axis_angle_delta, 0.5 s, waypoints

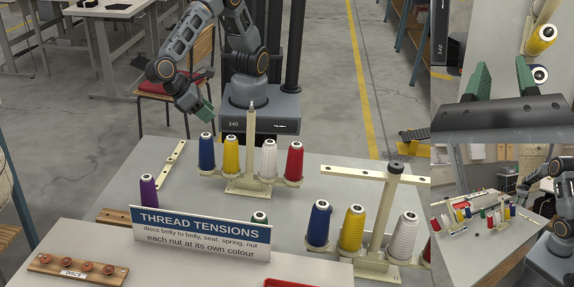R 440 -104 1002, -15 66 -74, 97 22 0, 40. Camera 1496 58 1566, -84 -11 -53, -12 99 -2

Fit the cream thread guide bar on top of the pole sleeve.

position: -3.3 -10.5 -10.3; rotation: 0.02 0.02 1.00 54.1
